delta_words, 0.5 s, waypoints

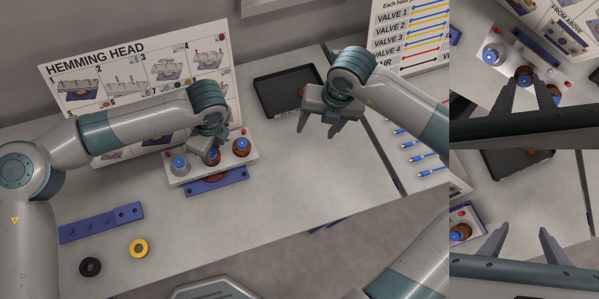R 240 776 373, 0 100 0, 98 0 -21, 70. L -32 811 324, 0 100 0, 46 0 89, 38. Base. Camera 959, 0 93 38, 100 0 0

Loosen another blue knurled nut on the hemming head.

R right 0 tipaway 0 L right 0 cw 65 B500500500
